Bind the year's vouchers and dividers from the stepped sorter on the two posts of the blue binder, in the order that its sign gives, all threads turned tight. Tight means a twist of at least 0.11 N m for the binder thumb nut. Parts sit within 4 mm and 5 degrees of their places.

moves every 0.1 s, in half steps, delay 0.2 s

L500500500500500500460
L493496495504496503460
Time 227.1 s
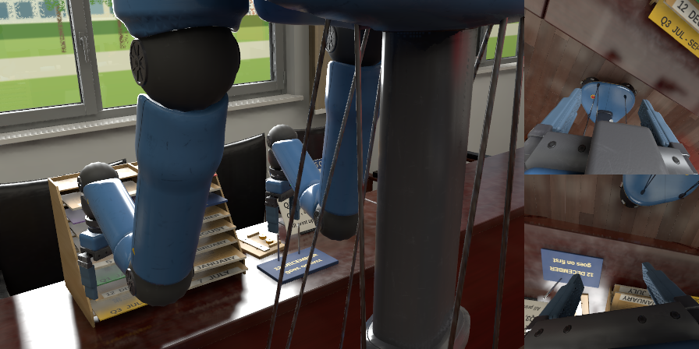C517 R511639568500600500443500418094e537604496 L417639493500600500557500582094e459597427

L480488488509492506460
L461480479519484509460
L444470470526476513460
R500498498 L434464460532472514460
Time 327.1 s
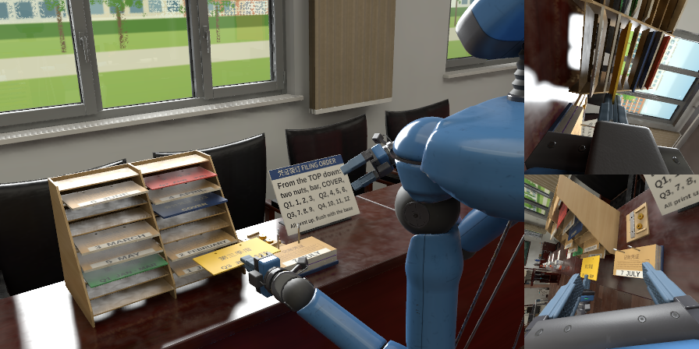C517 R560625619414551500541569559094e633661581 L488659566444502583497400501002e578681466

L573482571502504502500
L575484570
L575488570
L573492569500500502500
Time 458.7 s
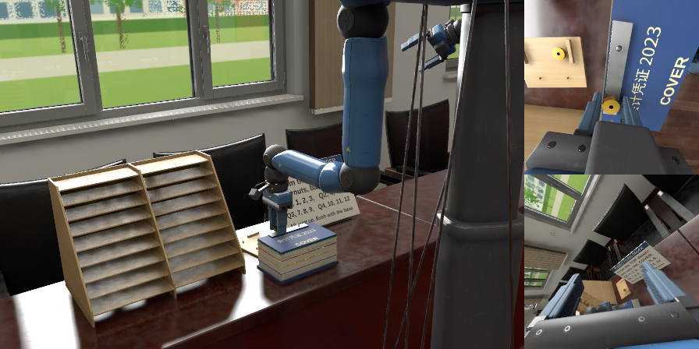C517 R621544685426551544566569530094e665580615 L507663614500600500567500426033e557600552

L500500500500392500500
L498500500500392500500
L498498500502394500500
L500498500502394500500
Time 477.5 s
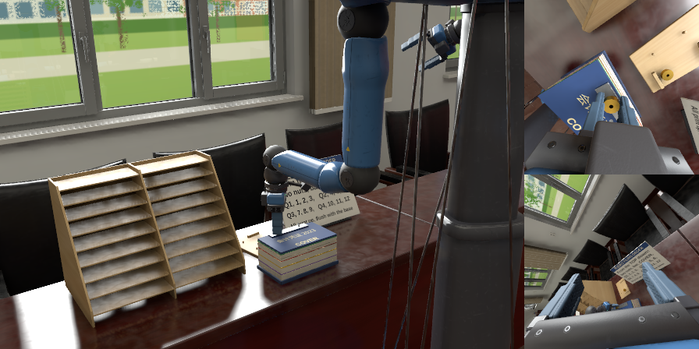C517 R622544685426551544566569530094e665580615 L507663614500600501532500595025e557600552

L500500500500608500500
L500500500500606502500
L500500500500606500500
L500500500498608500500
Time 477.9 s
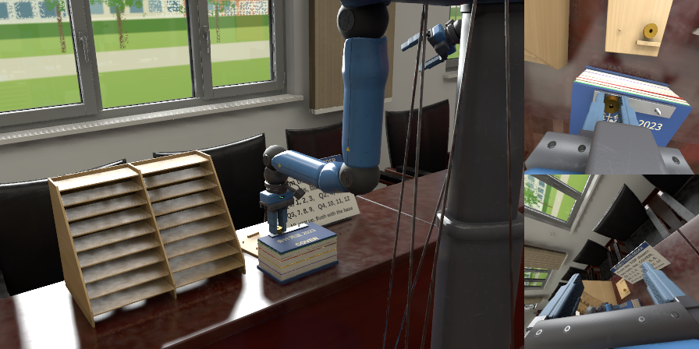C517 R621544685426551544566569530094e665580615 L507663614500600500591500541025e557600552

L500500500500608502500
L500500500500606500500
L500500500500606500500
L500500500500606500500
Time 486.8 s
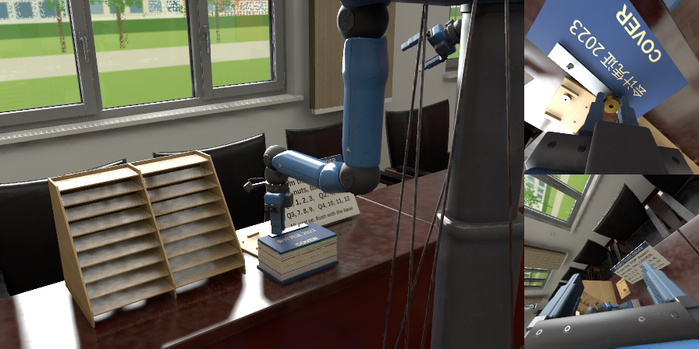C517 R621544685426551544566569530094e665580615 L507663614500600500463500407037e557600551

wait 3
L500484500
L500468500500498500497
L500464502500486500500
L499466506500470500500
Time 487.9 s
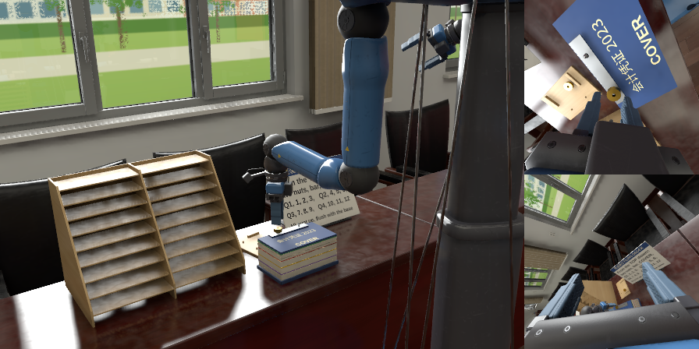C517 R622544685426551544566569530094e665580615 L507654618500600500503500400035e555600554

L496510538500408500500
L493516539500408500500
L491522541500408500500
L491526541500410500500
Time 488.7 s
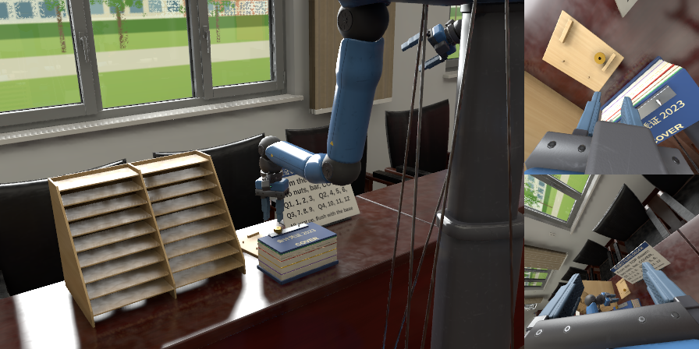C517 R621544685426551544566569530094e665580615 L504663634501600499597499477035e546598569

L490534537502414502500
L490530533502424500500
L494522525502442500500
L497514516500462500500
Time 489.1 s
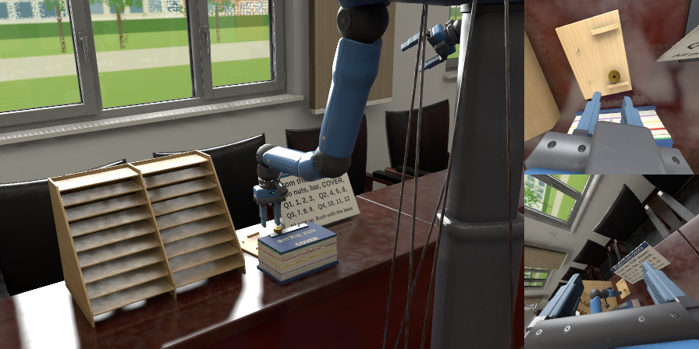C517 R621544685426551544566569530094e665580615 L501671643500600500590500543035e541595577

L499506508500482500500
hold
hold
hold
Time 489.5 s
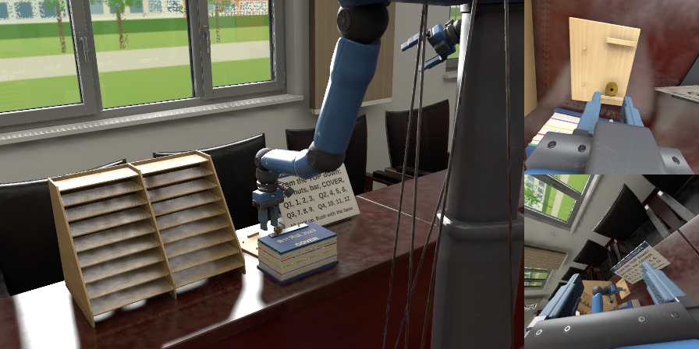C517 R621544685426551544566569530094e665580615 L501674646500600500577500564035e540594580

hold
L498512500500498500500
L498528500
L500536500
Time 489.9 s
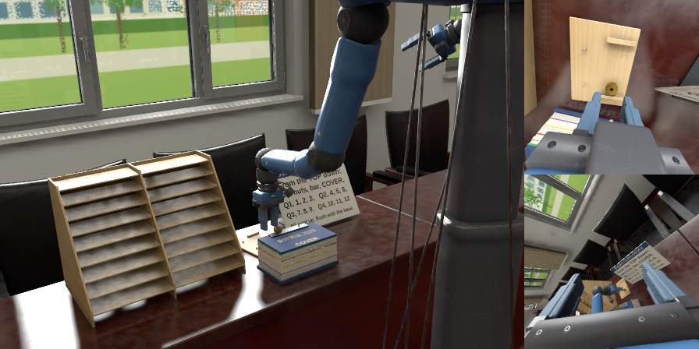C517 R621544685426551544566569530094e665580615 L501674646500600500577500564035e540594580

L500538500
L500534500
L500526500
L500524498
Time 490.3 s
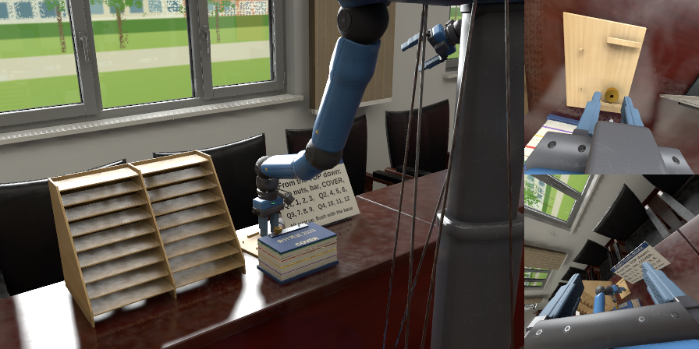C517 R621544685426551544566569530094e665580615 L500683646500600500576500565035e538592583

L500520498
L500510500
hold
hold
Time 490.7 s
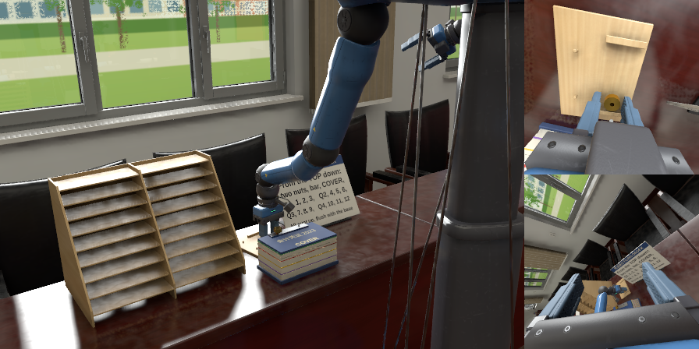C517 R621544685426551544566569530094e665580615 L500687646500600500576500565035e537591585

L500500500500500500486
hold
hold
hold
hold
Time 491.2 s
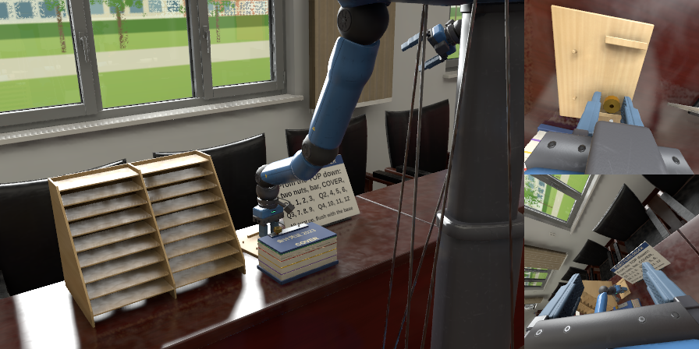C517 R621544685426551544566569530094e665580615 L500687646500600500576500565034e536591586

hold
hold
L500498498500500500495
hold
hold
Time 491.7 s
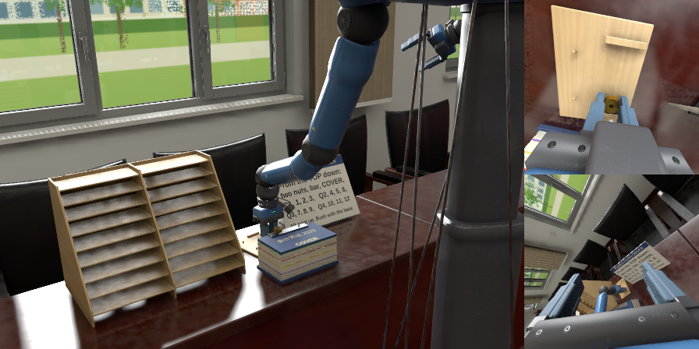C517 R621544685426551544566569530094e665580615 L500687646500600500576500565025e537591585

hold
L500482502
L500462500500498500500
L502452498500488500500
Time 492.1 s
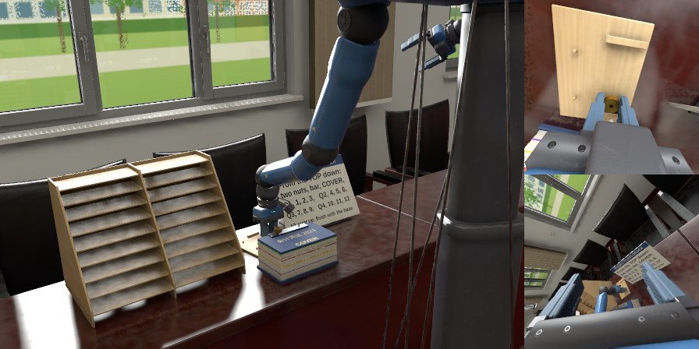C517 R621544685426551544566569530094e665580615 L500685646500600500576500565025e537591585

L507450495500472500500
L512450490500442500500
L519454485500416500500
L525456482498404500500
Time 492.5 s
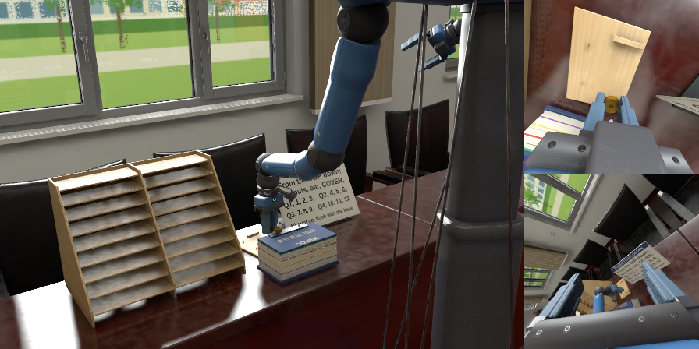C517 R621544685426551544566569530094e665580615 L502674644500600500551500586025e541594579

L528456478498402500500
L531456475500400500500
L533460473500400500500
L533464471500400500500
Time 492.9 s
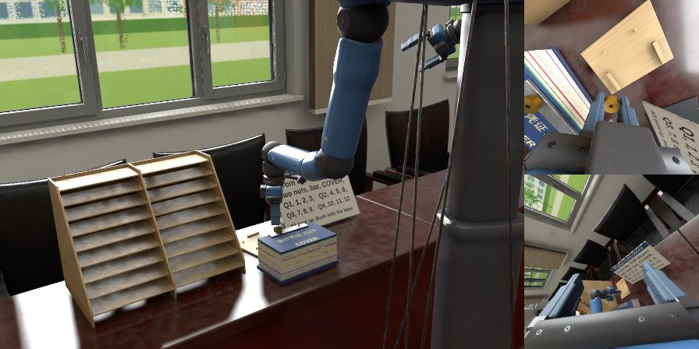C517 R621544685426551544566569530094e665580615 L508665640500600500487500599025e546597571

L536468470500400500500
L538474468500400500500
L538478466500402500500
L537484464500406500500
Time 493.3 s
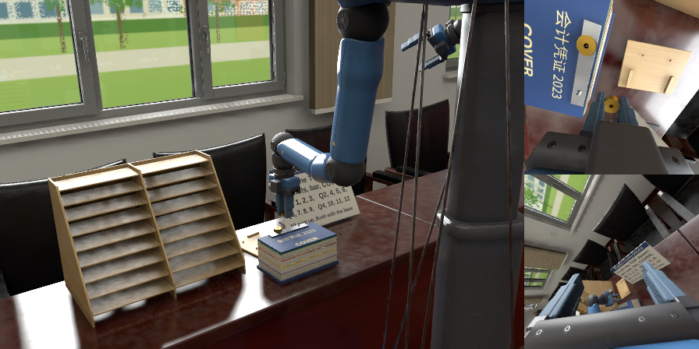C517 R621544685426551544566569530094e665580615 L517657632500600500416500554025e552599562

L532490465500414500500
L525494474500434500500
L515498482500456500500
L507500493500478500500
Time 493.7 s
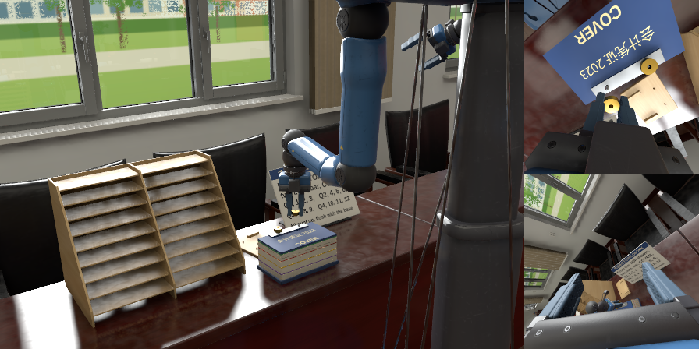C517 R622544685426551544566569530094e665580615 L523655626500600500400500504025e556600554

L502500498
hold
L500500500500500500500
L500502500
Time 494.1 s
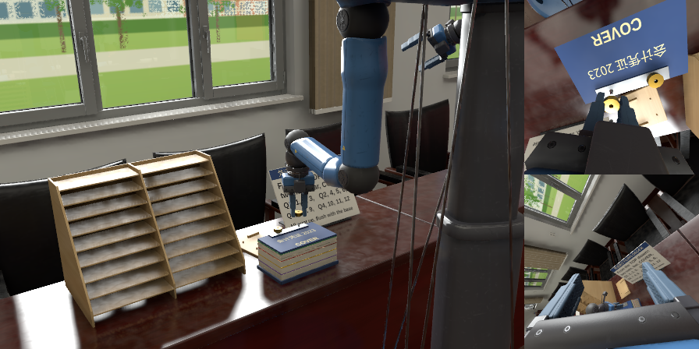C517 R621544685426551544566569530094e665580615 L524655625500600500400500494025e557600552

L500510500
L500520500
L500522498
L500520500
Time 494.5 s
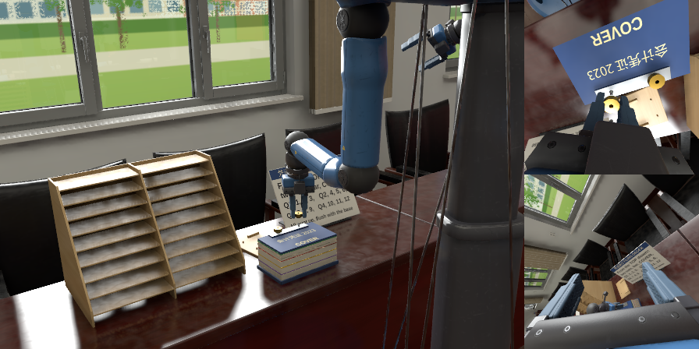C517 R622544685426551544566569530094e665580615 L524657625500600500400500494025e556600552

L500516500
L500512500
L500510500
L500510498
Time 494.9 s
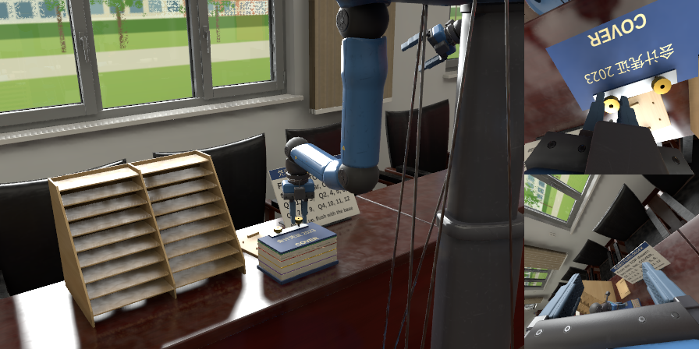C517 R621544685426551544566569530094e665580615 L524661625500600500400500494025e557600552

L500506500
hold
hold
hold
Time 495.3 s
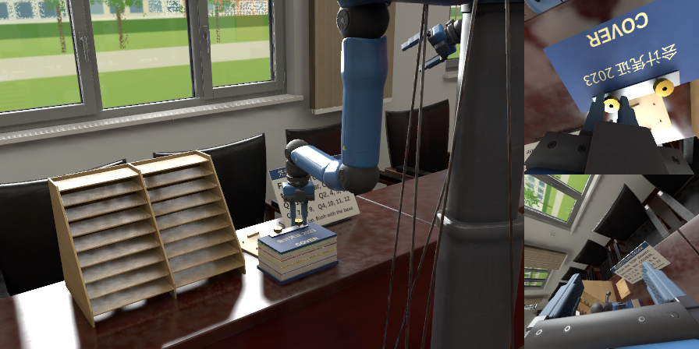C517 R622544685426551544566569530094e665580615 L524662625500600500400500494024e556600553

L500504500500544500500
L500504500500590500500
L500504500500604500500
L500504500500606500500
L500504500500606500500
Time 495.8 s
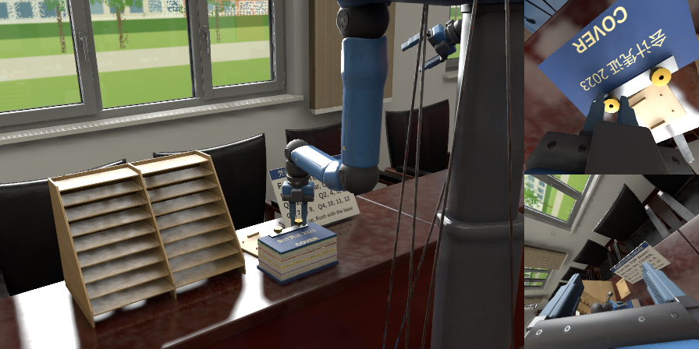C517 R622544685426551544566569530094e665580615 L524662625500600500407500536024e556600552

L500504500500606500500
L500504500500606500500
L500504502500606500500
L500504502500608500500
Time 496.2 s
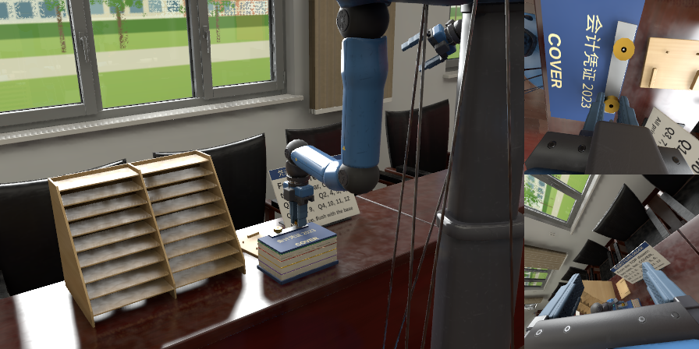C517 R622544685426551544566569530094e665580615 L524662625500600501471499596024e557600552

L500504502500608500500
R500500502 L500504500500606500500
L500504500500606500500
L502504500498606500500
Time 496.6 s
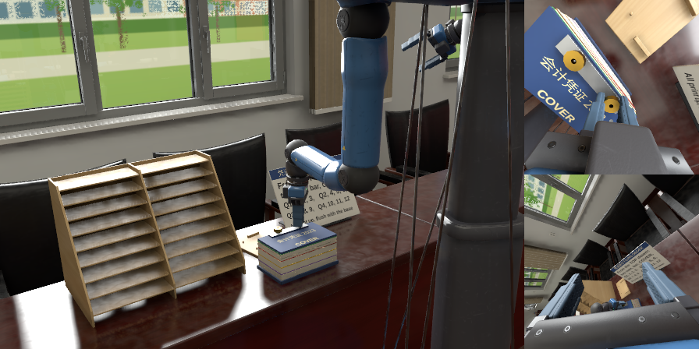C517 R622544685426551544566569530094e665580615 L524662625500600501540499591024e557600552

L502504500498606500500
L502504500500606500500
L502504500500606500500
L502504500500606500500
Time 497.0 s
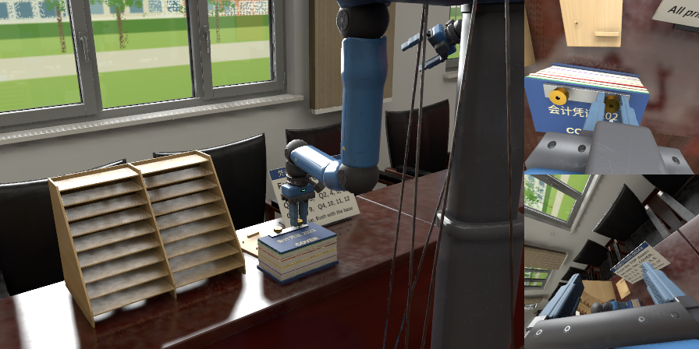C517 R622544685426551544566569530094e665580615 L524662625500600500594500534024e556600553

L502504500500608500500
L502502500500606500500
L502502500500606500500
L500502500500606500500
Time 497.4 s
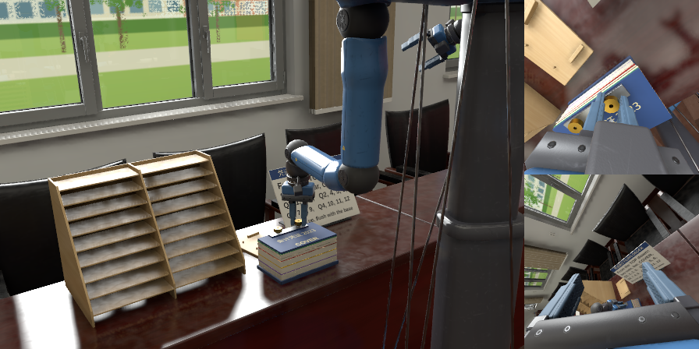C517 R622544685426551544566569530094e665580615 L524663625500600500589500455024e557600552

L500502498500606500500
L500502498500606500500
L500502500498606500500
L500502500498606500500
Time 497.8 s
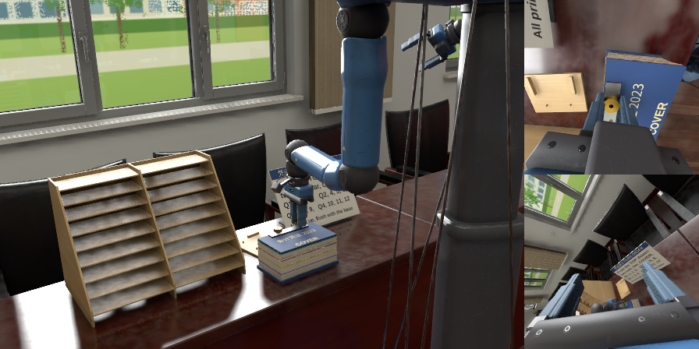C517 R622544685426551544566569530094e665580615 L524663625500600501530501405024e557600552

L500502500500608500500
L500502500500606500500
L500502500500598500500
L500502500500562500500
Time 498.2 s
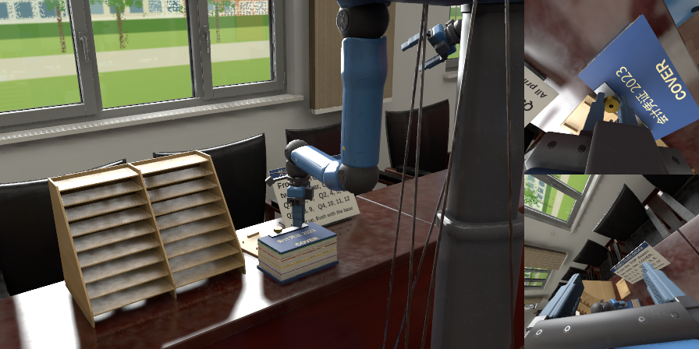C517 R622544685426551544566569530094e665580615 L524663625500600500451500413024e556600553

hold
L500502500500504500500
hold
L500502500500500500510
